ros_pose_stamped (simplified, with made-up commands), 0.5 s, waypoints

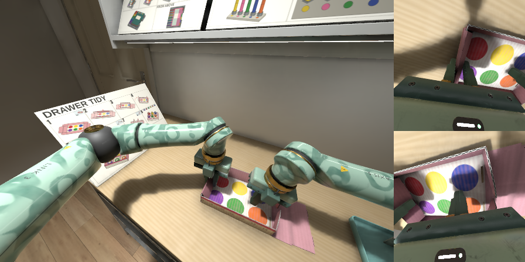R 487 -117 814, 7 21 -98, -23 -95 -22, 0. L 521 29 829, 1 0 -100, -24 -97 0, 19. Base. Camera 224 18 1237, 82 17 -55, 21 -98 0
right_pose: {position: {x: 0.4869, y: -0.1174, z: 0.8143}, orientation: {x: -0.987, y: 0.119, z: -0.023, w: 0.108}}
right_gripper: {position: 0.0000}
left_pose: {position: {x: 0.5208, y: 0.0285, z: 0.8288}, orientation: {x: 0.992, y: -0.123, z: 0.006, w: 0.002}}
left_gripper: {position: 0.0185}
base: {forward: 0.0000, left: 0.0000, turn_left: 0.000}

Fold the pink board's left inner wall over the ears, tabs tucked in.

right_pose: {position: {x: 0.4866, y: -0.1175, z: 0.8080}, orientation: {x: -0.987, y: 0.119, z: -0.021, w: 0.107}}
right_gripper: {position: 0.0004}
left_pose: {position: {x: 0.5213, y: 0.0299, z: 0.8285}, orientation: {x: 0.990, y: -0.142, z: 0.009, w: -0.017}}
left_gripper: {position: 0.0245}
base: {forward: 0.0000, left: -0.0001, turn_left: 0.000}
